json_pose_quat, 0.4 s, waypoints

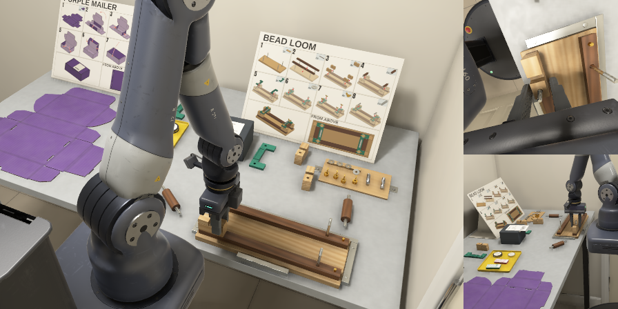R 266 -86 62, 0 0 -100, 100 -1 0, 31. Base. Camera -317 -341 789, 72 28 -64, 38 -92 2
{"arm": {"position": [0.266, -0.086, 0.062], "rotation": [0.001, -0.709, -0.705, 0.003], "gripper": 0.031}, "base": [0.000, 0.000, 0.000]}

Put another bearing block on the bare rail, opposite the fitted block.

{"arm": {"position": [0.266, -0.086, 0.076], "rotation": [0.005, -0.709, -0.705, 0.001], "gripper": 0.037}}
